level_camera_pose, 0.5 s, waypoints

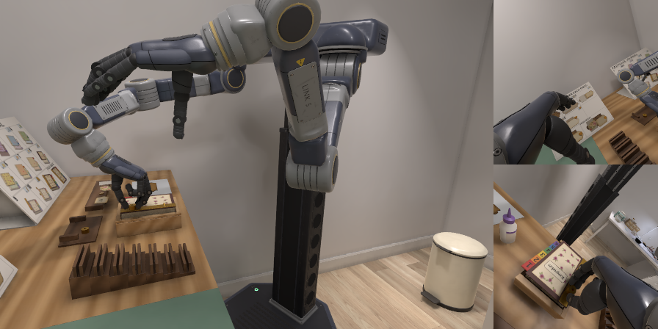R -295 288 679, 0 100 0, 88 1 47, 15, tips 15 31 124, 23 61 126, 6 61 126, -10 40 66, -21 39 59. L -151 33 403, -47 87 17, 88 44 16, 96, tips 15 12 123, 21 -106 124, 4 -106 125, -13 -107 122, -28 -104 102. Base. Camera 371, 0 25 97, 100 -2 0
R426572420500600500588501547015t500500500i500500500m500500500r500500500l500500500 L462508351453587517588544516096t500500500i500500500m500500500r500500500l500500500 B500500500

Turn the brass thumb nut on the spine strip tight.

R426572420499600500588501548000t502517495i499491498m500491497r500500497l500500497 L462508351454587517589544516096
